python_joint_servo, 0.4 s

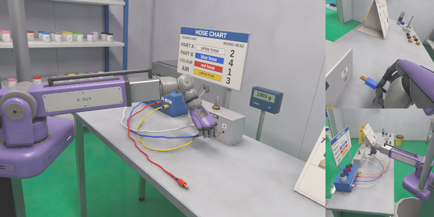R joints -19 96 91 -27 -73 85, 706 154 47, 22 27 -94, 55 -83 -11, 0, tips 18 37 104, 19 55 103, 7 33 71, -8 29 65, -17 31 57. Torso joints 498. Base. Camera 582 -794 479, -7 94 -33, 99 9 6
arm.servo_j([-0.329, 1.684, 0.091, -0.471, -1.268, 1.490])
arm.gripper.move(0.000)
arm.move_thumb(0.018, 0.037, 0.104)
arm.move_index(0.019, 0.055, 0.103)
arm.move_middle(0.007, 0.033, 0.071)
arm.move_ring(-0.008, 0.029, 0.065)
arm.move_little(-0.017, 0.031, 0.057)
torso.move(0.498)
base.move(0.000, 0.000, 0.000)

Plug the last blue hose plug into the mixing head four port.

arm.servo_j([-0.331, 1.671, 0.096, -0.461, -1.242, 1.470])
arm.move_thumb(0.018, 0.041, 0.102)
arm.move_index(0.020, 0.051, 0.101)
arm.move_middle(0.007, 0.032, 0.072)
arm.move_ring(-0.008, 0.029, 0.064)
arm.move_little(-0.016, 0.031, 0.058)
